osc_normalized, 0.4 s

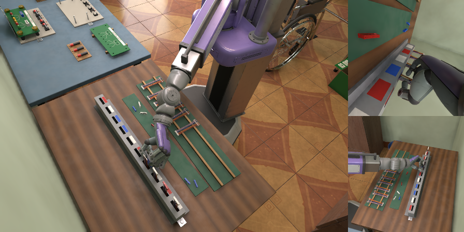R 607 476 870, 88 20 -43, -23 97 -3, 3, tips 18 31 104, 18 63 105, 7 34 82, -8 30 74, -18 32 66. Base. Camera 707 788 1593, -30 -50 -81, -90 43 7

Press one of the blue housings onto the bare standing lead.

[0.000, 0.000, 0.000, 0.000, 0.000, 0.000, 0.79, 0.000, -0.011, 0.000, 0.000, 0.014, 0.000, 0.000, 0.004, 0.017, 0.001, 0.006, 0.013, -0.002, 0.005, 0.013, 0.000, 0.000, 0.000]
